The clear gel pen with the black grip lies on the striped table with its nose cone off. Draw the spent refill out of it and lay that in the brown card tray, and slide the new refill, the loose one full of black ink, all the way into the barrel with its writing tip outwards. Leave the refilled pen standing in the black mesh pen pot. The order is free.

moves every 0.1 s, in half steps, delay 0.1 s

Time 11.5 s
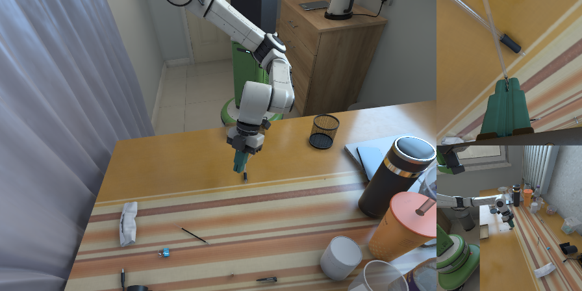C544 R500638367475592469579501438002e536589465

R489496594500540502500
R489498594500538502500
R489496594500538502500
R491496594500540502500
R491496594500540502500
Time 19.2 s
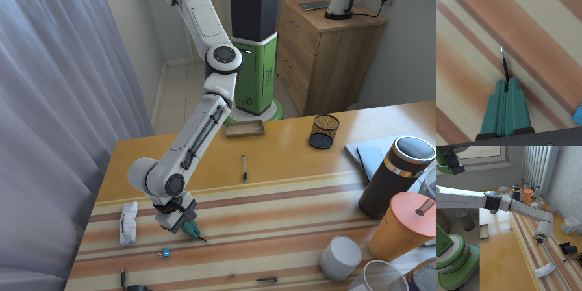C544 R469650321529594482449500414002e495567395

R551462541500508500500e580478530
R567478554500510500500
R575494562500512500500
R578502567502512498500
R576504566502512498500
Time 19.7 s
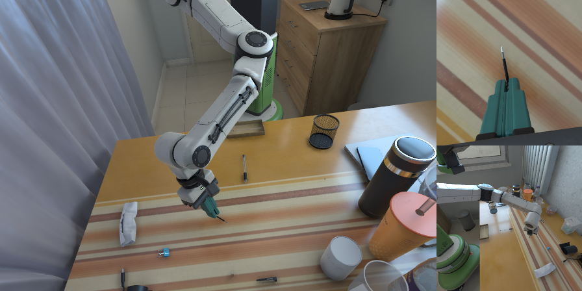C544 R484644334528594479442499418002e516564405

R573504562500512500500
R566504556500512500500
R549502542500508500500
R531502529e527490528
R516500513500502500500
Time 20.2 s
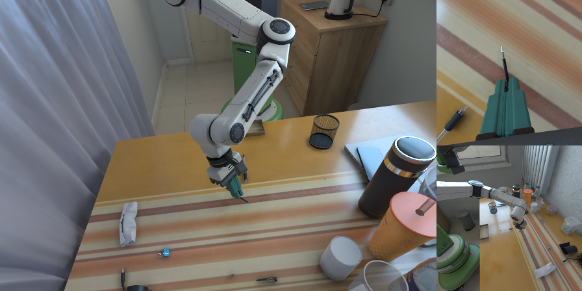C544 R500645347526594477435499424002e533564422

hold
hold
hold
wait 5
R504502493500514500500
R507504485500528500500
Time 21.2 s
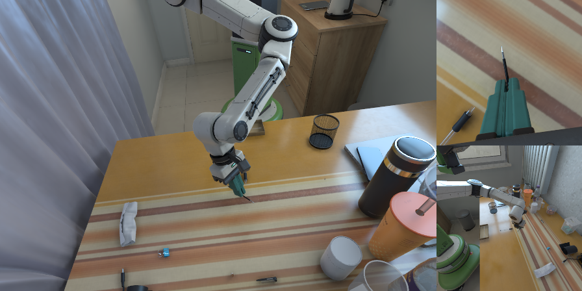C544 R501645349526594477435500424002e535563423

R510506482500536500500
R507506483500538500500
R507506483500540500500
R508504481500540500500
R506504481500540500500
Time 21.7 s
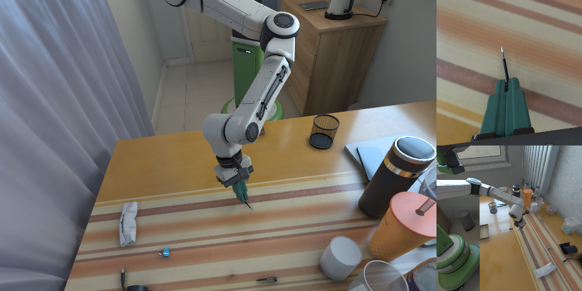C544 R503647344518594470415500448002e536561425

R508506481500540500500
R508506481500540500500
R507506483500538500500
R507506483500538500500
R507506487500538502500
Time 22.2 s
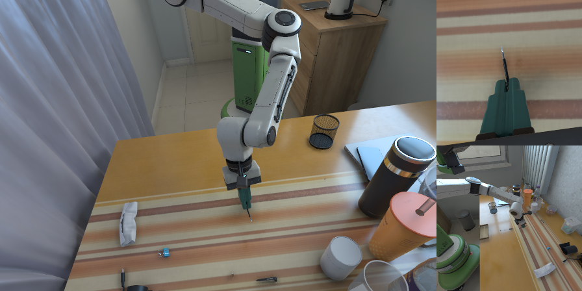C544 R505649339507594466402500481002e537560425

R505506503500528502500
R502506519500514500500
R500502522
R500500520
R501500515
